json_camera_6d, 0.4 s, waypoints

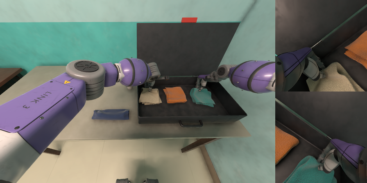R 433 -24 661, 0 75 67, 0 -67 75, 4, tips 8 29 124, 21 47 125, 3 50 126, -13 50 122. L 88 -23 660, -1 74 67, -3 67 -74, 5, tips 12 -30 125, 22 -50 125, 4 -51 127, -13 -51 123. Base. Head 0 49. Camera 519, 0 -66 -75
{"right": {"position": [0.433, -0.024, 0.661], "rotation": [-1.000, 0.003, -0.001, -0.003, -0.666, 0.746], "gripper": 0.004, "thumb": [0.008, 0.029, 0.124], "index": [0.021, 0.047, 0.125], "middle": [0.003, 0.050, 0.126], "ring": [-0.013, 0.050, 0.122]}, "left": {"position": [0.088, -0.023, 0.660], "rotation": [0.999, 0.027, -0.020, -0.033, 0.671, -0.741], "gripper": 0.005, "thumb": [0.012, -0.030, 0.125], "index": [0.022, -0.050, 0.125], "middle": [0.004, -0.051, 0.127], "ring": [-0.013, -0.051, 0.123]}, "base": [0.000, 0.000, 0.000], "head": [0.001, 0.852]}

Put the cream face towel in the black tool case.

{"right": {"position": [0.433, -0.024, 0.661], "rotation": [-1.000, 0.003, -0.001, -0.003, -0.666, 0.746], "gripper": 0.032, "thumb": [0.016, 0.024, 0.124], "index": [0.021, 0.071, 0.124], "middle": [0.004, 0.070, 0.125], "ring": [-0.013, 0.068, 0.121]}, "left": {"position": [0.088, -0.023, 0.660], "rotation": [0.999, 0.026, -0.019, -0.032, 0.671, -0.741], "gripper": 0.032, "thumb": [0.016, -0.024, 0.124], "index": [0.020, -0.071, 0.124], "middle": [0.004, -0.070, 0.125], "ring": [-0.012, -0.069, 0.122]}, "base": [0.000, 0.000, 0.000], "head": [0.002, 0.851]}
